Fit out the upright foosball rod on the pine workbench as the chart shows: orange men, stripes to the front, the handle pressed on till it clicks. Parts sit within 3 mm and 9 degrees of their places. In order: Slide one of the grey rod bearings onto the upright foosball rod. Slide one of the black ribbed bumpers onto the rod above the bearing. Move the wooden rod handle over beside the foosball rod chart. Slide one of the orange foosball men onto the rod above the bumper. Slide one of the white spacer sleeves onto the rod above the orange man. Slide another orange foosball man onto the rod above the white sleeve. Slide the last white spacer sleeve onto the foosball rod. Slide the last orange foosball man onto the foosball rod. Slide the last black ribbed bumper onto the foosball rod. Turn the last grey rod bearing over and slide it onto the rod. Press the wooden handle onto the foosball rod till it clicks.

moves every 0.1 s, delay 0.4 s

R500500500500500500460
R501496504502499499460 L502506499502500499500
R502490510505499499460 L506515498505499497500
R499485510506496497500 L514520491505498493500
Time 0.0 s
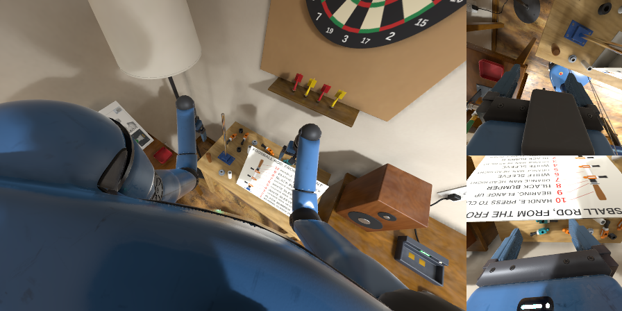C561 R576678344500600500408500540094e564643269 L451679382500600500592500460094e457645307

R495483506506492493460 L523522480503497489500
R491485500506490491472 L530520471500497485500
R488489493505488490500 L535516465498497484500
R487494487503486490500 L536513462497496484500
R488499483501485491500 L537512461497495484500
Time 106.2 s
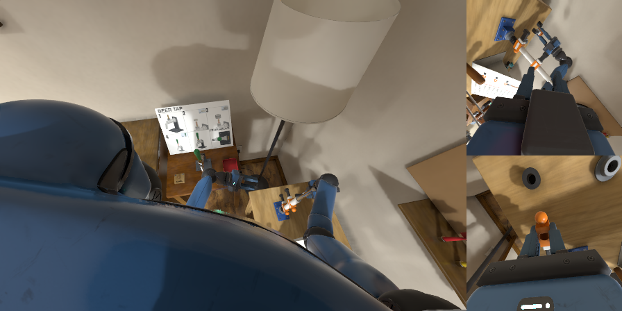C561 R616730313502600499504499400023e573649250 L531692317596529496527418550039e452650247

R479483457498516496500 L494519485514504491500
R472484461499515496500 L494518485514504492500
R466485465500514497500 L495516486514504492500
R461485470500512498500 L497512488513503492500
R458486474500509498500 L500508490512502493500
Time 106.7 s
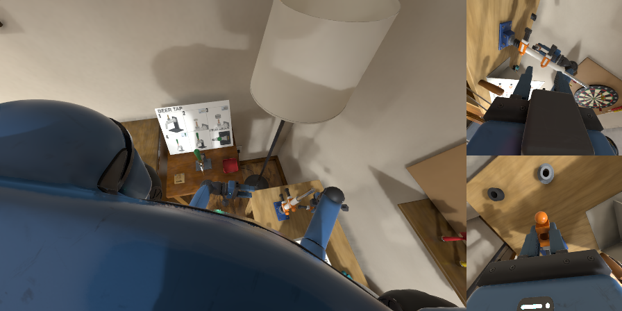C561 R609718289510599495479497402023e558653227 L528702309599513494514404526046e454650248

R455488479500506499500 L504505493509501495500
R453489484501505501500 L506503496506500497500
R451493493501504502500
R450497503501503502500 L501500500
R454502517502504504500 L500500500500500500500
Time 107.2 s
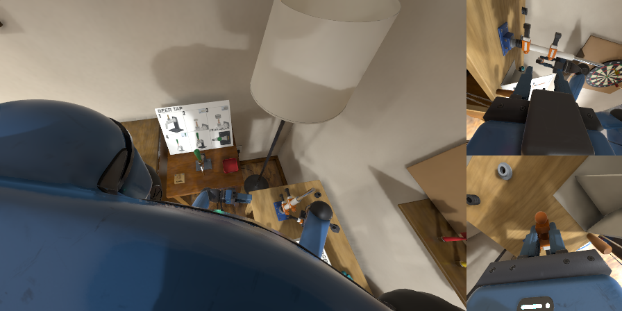C561 R588710274514599493460499408023e549649204 L528708303600501491501400502046e455651253

R459506529504506506500
R464506535504507506500
R470505536504508506500
R478503530503507506500 L500500500
R486501522502505505500
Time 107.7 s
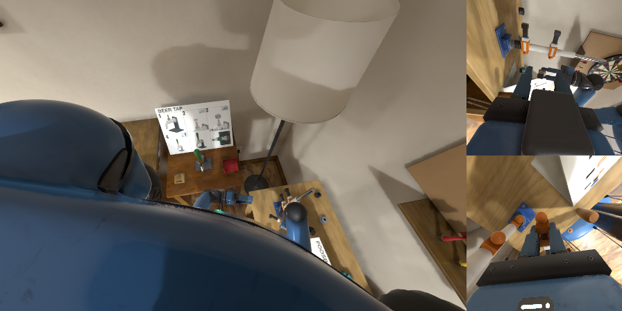C561 R563709278508600496452501412023e559649201 L529708302600500492500400500046e455651253

R493500512502503503500
hold
R499500500
hold
L501500500
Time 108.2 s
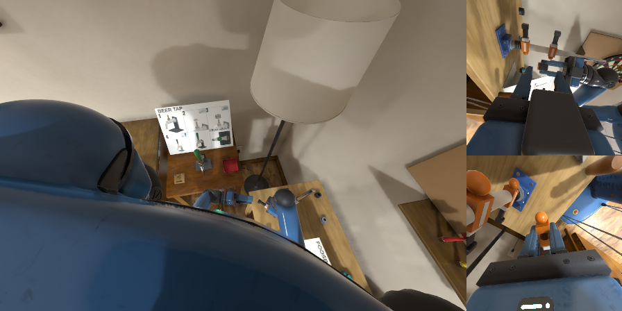C561 R553710291500600500444500417023e560652211 L529708302600500492500400500046e455651253

L508500500
L515500499
L519500498
L520501498501500500460
L519501498501500500460
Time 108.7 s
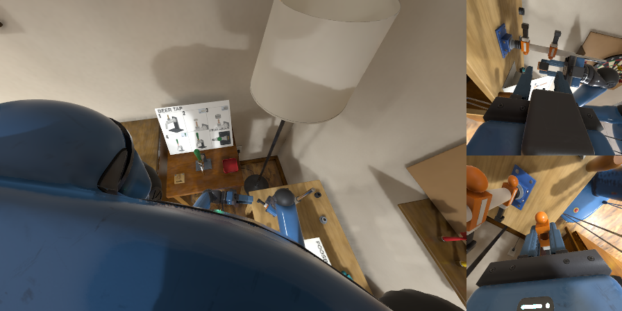C561 R552711292500600501443500418023e560652212 L530708302600500492500400500046e454651254

L516500498500500500460
L509499499
L502500500500500500469
L500500500
hold
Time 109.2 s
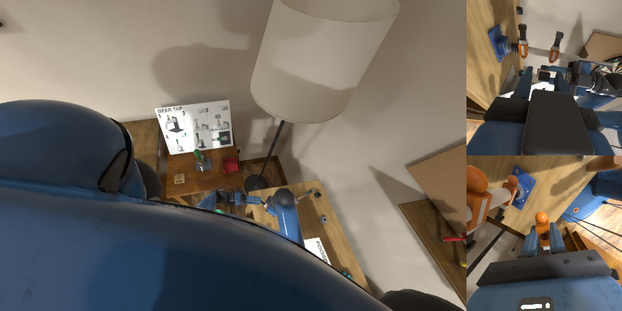C561 R552711292500600501443500418023e560652212 L540709301600500491500400499038e452652258

hold
hold
hold
hold
R500499500500500500515
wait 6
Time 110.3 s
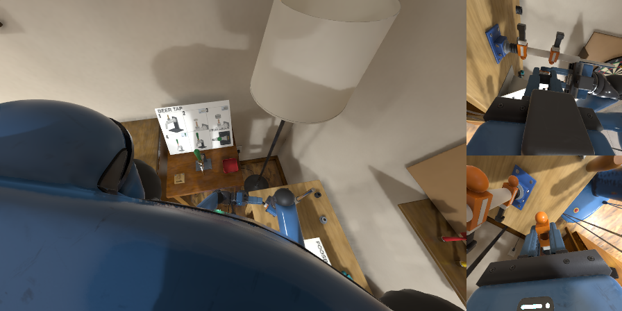C561 R552711292500600501443500418033e560652212 L541709301600500491500400499021e452652259

hold
R499492500
R498483501
R497477502
R497474502
R497471501499500499500
R499471497499499498500
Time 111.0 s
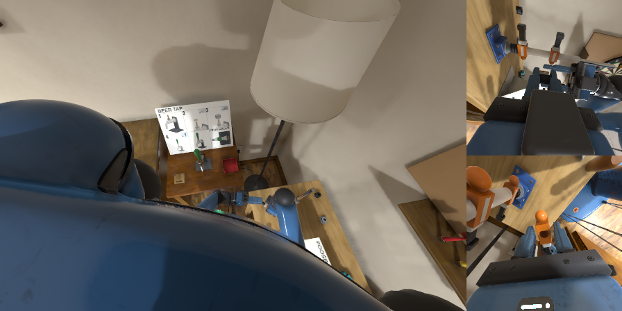C561 R552707292500600501443500418038e560652212 L541709301600500492500400499021e452652259

R506479483500498494500
R514490470502496490500
R518500465503496490500 L500499499
R518506466502497491500 L501498500
R514508473501498493500 L504493504500502499500
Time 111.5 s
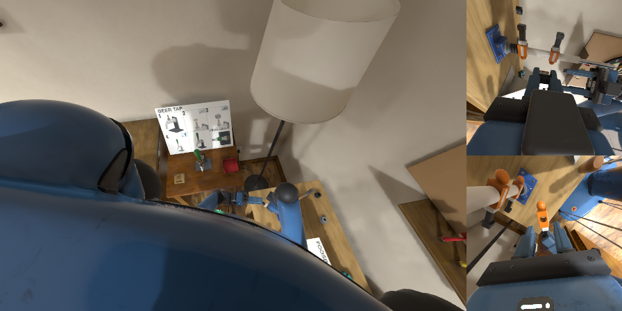C561 R551693291502600501444502417038e560652214 L541709301600500492500400499021e452652259

R509507482501499495500 L508485510501505498500
R504504492 L510473514500506496500
L510463516498507494500
L508456515497508492500
L505452513496508491500
